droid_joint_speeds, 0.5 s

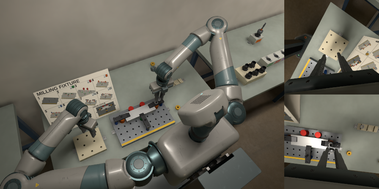R joints 114 29 -110 135 -81 70 106, 406 -102 148, 0 -1 -100, -9 -100 1, 25. L joints 85 72 -75 137 97 -98 10, 406 350 158, 0 0 -100, 82 58 0, 48. Torso joints 705. Base. Camera -58 341 1136, 45 -31 -83, -51 -86 4

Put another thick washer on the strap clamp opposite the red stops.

[-0.03, -0.59, 0.13, -0.13, 0.00, -0.09, 0.47, 1.00, 0.00, -0.01, 0.00, 0.00, 0.00, -0.01, 0.01, 0.62, -0.001, 0.000, 0.000, 0.000]
